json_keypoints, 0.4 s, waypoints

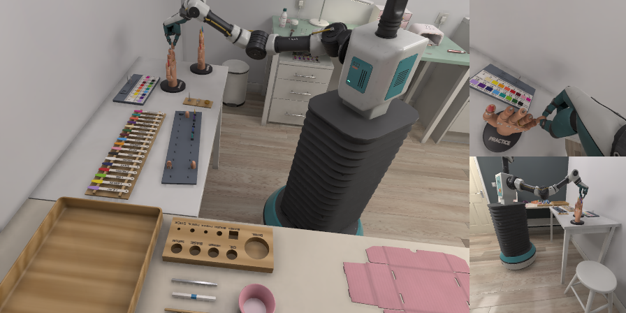R 495 -721 986, 3 -5 -100, 68 -73 5, 0, tips 15 37 124, 17 55 126, 6 45 63, -10 43 56, -22 42 50. Base. Camera 1004 558 1516, -44 -60 -66, -85 53 8
{"arm": {"points": [491.4, -715.4, 1106.0, 487.7, -714.1, 985.7, 501.4, -728.7, 986.8], "thumb": [15.5, 37.1, 124.4], "index": [17.3, 54.9, 126.0], "middle": [6.3, 44.8, 63.1], "ring": [-10.0, 43.0, 56.0], "little": [-22.0, 41.8, 50.5]}, "base": [0.0, 0.0, 0.000]}

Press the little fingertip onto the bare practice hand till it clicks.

{"arm": {"points": [493.9, -716.8, 1091.5, 490.0, -713.1, 971.2, 502.8, -728.5, 972.0], "thumb": [20.4, 60.0, 114.5], "index": [20.6, 32.9, 115.9], "middle": [6.3, 44.8, 63.0], "ring": [-10.2, 42.9, 55.9], "little": [-21.6, 41.9, 50.4]}, "base": [-0.1, 0.0, 0.000]}
